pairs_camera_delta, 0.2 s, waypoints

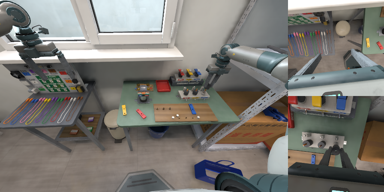R 495 -81 740, 0 71 71, 100 0 0, 35. L -460 -101 517, 0 71 71, 99 -8 9, 128. Base. Camera 587, 0 -71 -71

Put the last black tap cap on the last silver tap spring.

R: position x=-1 y=+6 z=+7 rotation rx=-0.1 ry=+0.0 rz=+0.0 grip=-6 | L: position x=+0 y=+0 z=+0 rotation rx=+0.0 ry=+0.1 rz=-0.1 | base forward=+0 left=+0 turn_left=+0.0
